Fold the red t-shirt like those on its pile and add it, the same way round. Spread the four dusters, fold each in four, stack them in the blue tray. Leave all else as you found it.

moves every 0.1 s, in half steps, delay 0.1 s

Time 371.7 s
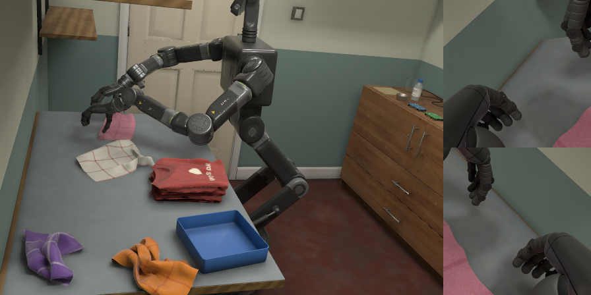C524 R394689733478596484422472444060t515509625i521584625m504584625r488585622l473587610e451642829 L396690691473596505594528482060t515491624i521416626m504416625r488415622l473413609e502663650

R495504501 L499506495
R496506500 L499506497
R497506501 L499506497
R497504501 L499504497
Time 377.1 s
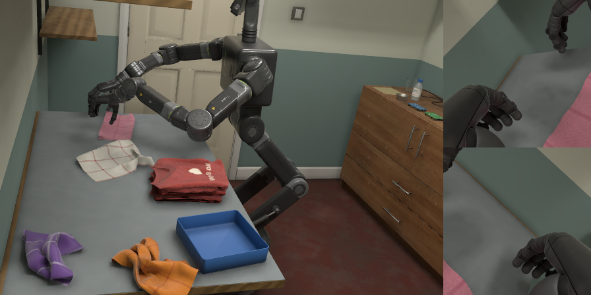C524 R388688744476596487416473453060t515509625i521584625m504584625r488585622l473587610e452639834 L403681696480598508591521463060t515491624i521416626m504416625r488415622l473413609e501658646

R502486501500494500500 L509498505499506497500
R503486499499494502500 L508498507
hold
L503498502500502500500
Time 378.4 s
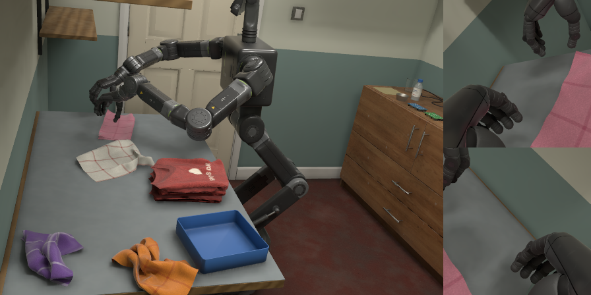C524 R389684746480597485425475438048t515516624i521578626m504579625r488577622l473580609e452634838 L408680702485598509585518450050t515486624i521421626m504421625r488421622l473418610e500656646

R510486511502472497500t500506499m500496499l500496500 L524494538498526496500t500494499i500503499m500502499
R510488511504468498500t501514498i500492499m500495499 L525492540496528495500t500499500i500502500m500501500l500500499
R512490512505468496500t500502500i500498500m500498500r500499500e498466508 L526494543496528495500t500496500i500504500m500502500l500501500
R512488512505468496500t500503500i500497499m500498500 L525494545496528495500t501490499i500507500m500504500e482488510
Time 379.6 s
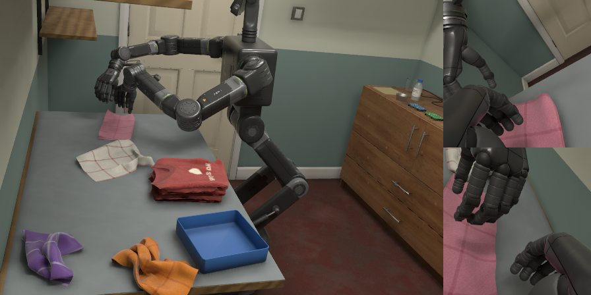C524 R396681751497599486482486403037t515521624i521573625m504573625r488574622l473576609e451630838 L422679728497600505539505408044t515483624i521424625m504423625r488423622l473422609e489652657

R515500498504470500500 L517500538497530498500
R514500496504472500500e492496479 L515502534497526498500
R512498495504474500500e489496475 L513500533497524498500
R510496494504478500500 L511500528497522498500
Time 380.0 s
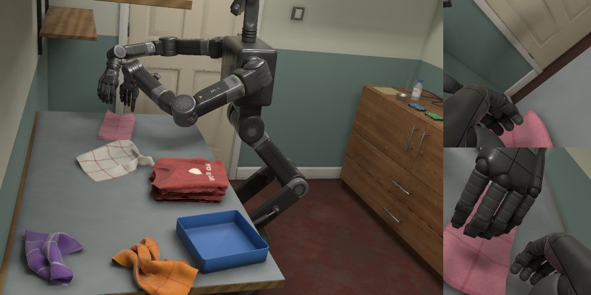C524 R399681750500599488500488401037t515521624i521573625m504573625r488574622l473576609e450630835 L425680735499600502522502403044t515483624i521424625m504423625r488423622l473422609e486651661

R510500494503482499500 L510500522498518499500
R508498498501488498500 L506500513498512499500
R505498499
hold
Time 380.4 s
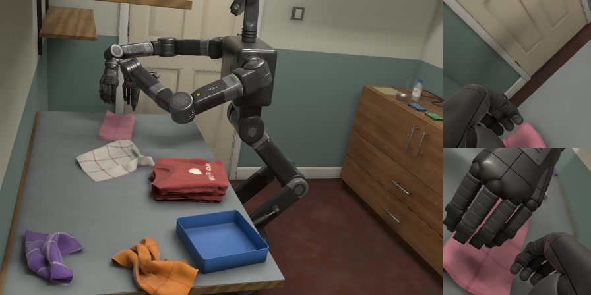C524 R400681750502599489512489401037t515521624i521573625m504573625r488574622l473576609e449630831 L426680739500600500511500401044t515483624i521424625m504423625r488423622l473422609e483650666

hold
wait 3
L504498498
hold
hold
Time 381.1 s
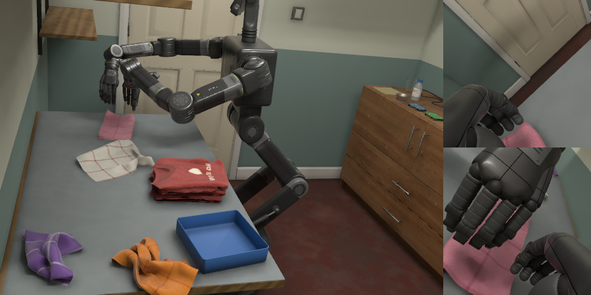C524 R400681750502599489511489401037t515521624i521573625m504573625r488574622l473576609e449630831 L426680739500600500511500401044t515483624i521424625m504423625r488423622l473422609e483650666

hold
R498498499497500501500m500501500r500497500l500497500 L500498504499500502500t500506500i500494500m500494500r500495500l500494500
R495500497493500500500t501506499i500498500m500499500 L498500511497500501500t500507500i500493500m500493500r500493500
R495502497487500499500t500502500i500499500r500498500 L497502517496502500500r500494500l500494500
R494504499485500498500t500504500i500499500m500499500r500499500 L496506519496504500500
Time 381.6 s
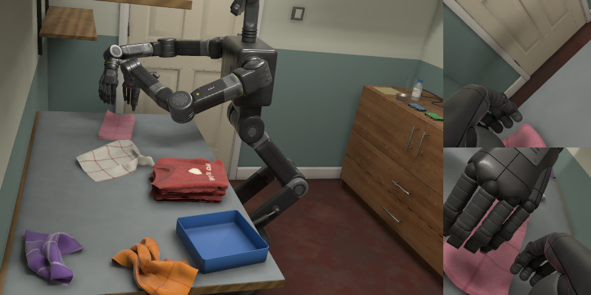C524 R399682749502599485512485402033t515524624i521572625m504572625r488571622l473573609e449632831 L426680741500600499511499401056t515489624i521417625m504417625r488417622l473416609e482649668

R494506499482502499500t501510498i500495499m500497500 L496510519495504501500
R495508497482502499500t500499500i500501500m500501500 L498512520493504500500
R497512498482500499500t500506499i500496500m500498500 L497516517493504500500
R498514499482500499500t499494502i500501501m500500501 L498518515495504501500
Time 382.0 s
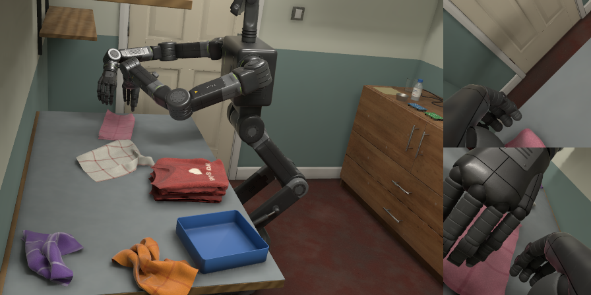C524 R397684749503596472511472405029t515527623i521571625m504572625r488571622l473573609e451637832 L425683745500600494508494400058t515490624i521417625m504417625r488416622l472414609e480649673

R500516500482500499500 L500522512496502500500
R502518501487500499500t500495501 L500524512496502500500
R503524499t500498500 L499528509
R504530498498500499500 L500530507
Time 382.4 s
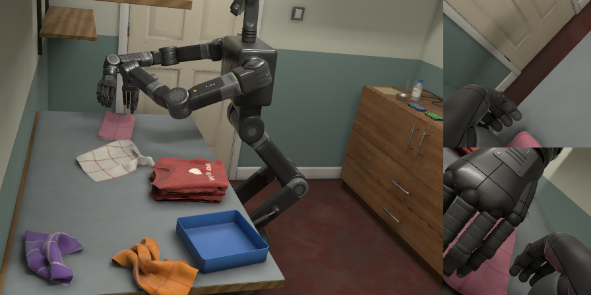C524 R397688749504593464511463408032t515524625i521570625m504571626r488571622l473573609e452643831 L424689747500600491506491401058t515490624i521417625m504417625r488416622l472414609e479650676

R505530499 L501530503
R505526499e501508494 L502526501
R505516499 L503516499
L503506499
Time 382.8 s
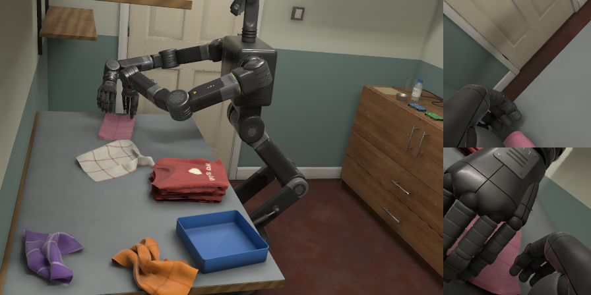C524 R398693749504593463510463408032t515523624i521570625m504571626r488571622l473573609e453645830 L424694748500600491506491401058t515490624i521417625m504417625r488416622l472414609e480652677

hold
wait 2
R503498495 L502498497t500494500i500505500m500505500r500505500l500505500
R503498490
R504498489499500502500 L502498497i500505500m500505500r500505500l500505500
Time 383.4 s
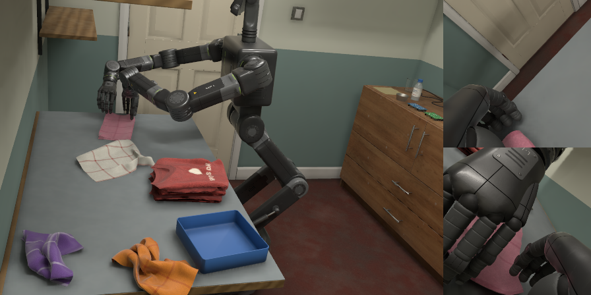C524 R398694748504593463510463408032t515523624i521570625m504571626r488571622l473573609e453645830 L424695748500600491506491401053t515487624i521419625m504419625r488418622l473417609e480652677

R503498490 L502500497t500496500i500505500m500505500r500505500l500505500
R505498491 L502500497t500496500i500505500m500505500r500505500l500505500
R504498489 L502498497i500505500m500505500r500505500l500505500
R505500487503500499500 L502498497t500496500i500505500m500505500r500505500l500505500
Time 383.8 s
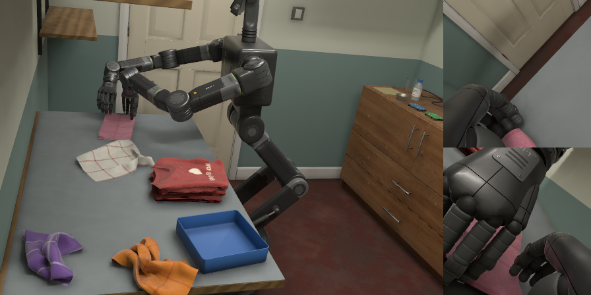C524 R398694746503593463510463408032t515523624i521570625m504571626r488571622l473573609e452645829 L424695747500600491506491401041t515482624i521425625m504425625r488425622l472424609e480652677

R504500486504500500500 L502498497502500501500t500496500i500505500m500505500r500505500l500505500
R505500484506500501500 L502498497i500505500m500505500r500505500l500505500
R506500482509500501500 L503498495t500496500i500505500m500505500r500505500l500505500
R506500482509500501500 Lt500496500i500505500m500505500r500505500l500505500
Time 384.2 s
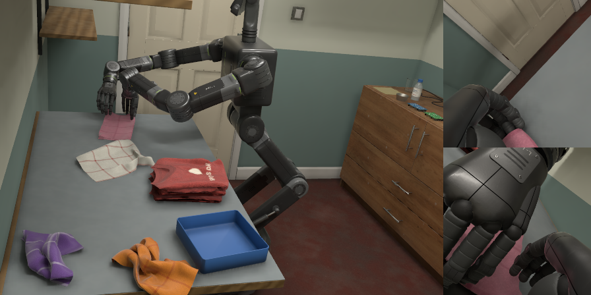C524 R398694744503594466510466406033t515523624i521570625m504571626r488571622l473573609e451644827 L424695747500600492506492401031t515478624i521432625m504431625r488431622l472430609e481653677

R505500484508500502500 Lt500496500i500505500m500505500r500505500l500505500
R505500487511500502500 L502498497t500496500i500505500m500505500r500505500l500505500
R505500487513500501500 Lt500496500i500506500m500505500r500505500l500505500
R505502487513500501500 L502498497t499496500i500506500m500505500r500505500l500505500
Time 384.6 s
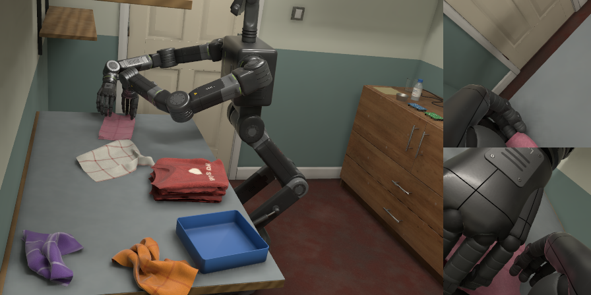C524 R399694742503596473511473404033t514523624i521570625m504571626r488571622l473573609e450642825 L424695746500600492506492401021t516473624i521438626m504437625r488437622l472436609e481653676

R504502486514500504500 L502498497503500499500t499495500i500506500m500505500r500505500l500505500
R504502489515500502500 Lt500495500i500506500m500505500r500505500l500505500
R503502488515500502500t501502500 L502500497t500495500i500506500m500505500r500506500l500505500
R503500490513500501500 Lt500495500i500506500m500505500r500506500l500505500
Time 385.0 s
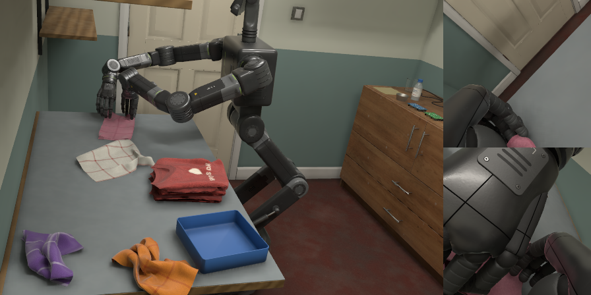C524 R399695740502599484511484402034t514522625i521570625m504571626r488571622l473573609e448639822 L424695746500600493506493400010t515468625i521445626m504443626r488443622l472442609e481653676

R502500492512500503500 Lt500494500i500507499m500506500r500506500l501506500
R501500494511500502500t501503500 L502498497t500494500m500506500r500506500l501506500
R503500495511500502500t500503499e493482484 Lt500493499i500505498m500506499r500505500
Lt500492499m500506499l500503500
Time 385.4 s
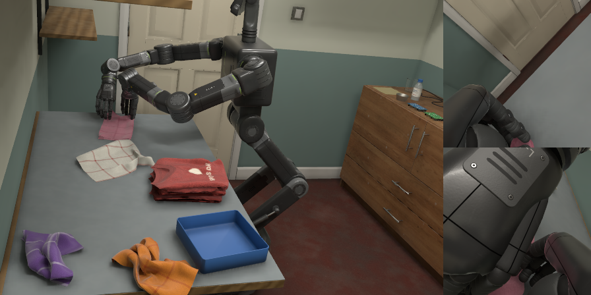C524 R399696739501600492511492401033t516523625i521570625m504571626r488571622l473573609e447636819 L424695746500600493506493400000t515464625i521452625m504448626r487450622l473449609e481653676

Lt500492499
Rt500499500
Rm500499500 Lt500490499
hold
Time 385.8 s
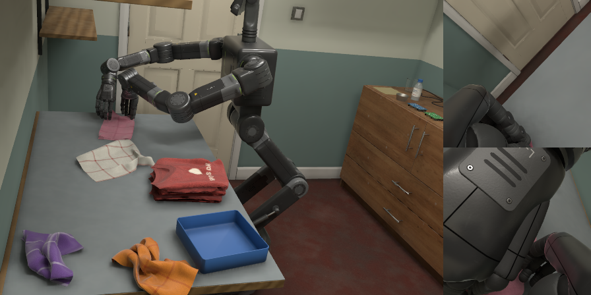C524 R399696739500600494511494401031t516525624i521570625m504571626r488571622l473573609e447635819 L424695746500600493506493400000t515463626i521454624m503451626r488453622l472451609e481653676

Rm500499499 Lt502485495i500504498m501505497
Lt503475491i499509496m501507496
R501498498504500500500 Lt503471488i498511495m502509495
R502500497509500501500
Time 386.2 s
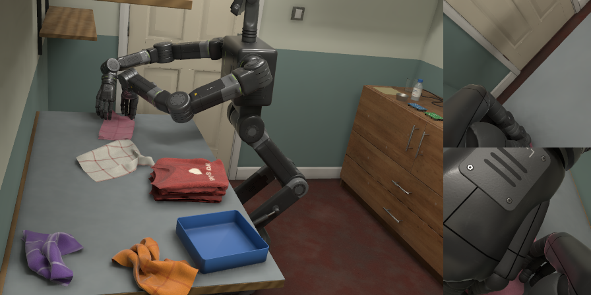C524 R399696739500600494511494401031t515524624i521570625m504570625r488571622l473573609e447635819 L424695746500600493506493400000t514461626i521454624m503451626r488453622l472451609e481653676

R502502497509500501500 Lt503472489
R504504498 Li495507496
R503506499502500501500m500501501
L503500499i496509496
